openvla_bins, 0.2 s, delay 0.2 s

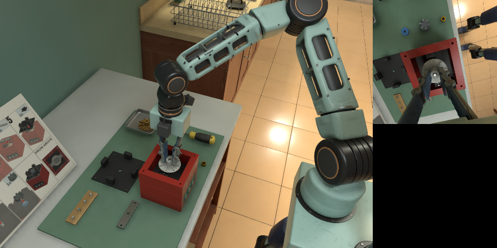R -49 98 919, -5 74 67, 93 28 -24, 21. Base. Camera 855, 5 -74 -67

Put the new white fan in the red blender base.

128 131 131 128 128 128 0 128 128 128
